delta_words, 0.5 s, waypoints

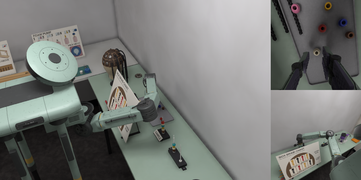R 4 1264 1578, 0 100 0, 99 0 11, 29. Base. Camera 2096, -5 57 82, 100 9 0

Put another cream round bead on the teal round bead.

R right 1 down 27 near 1 tipaway 0
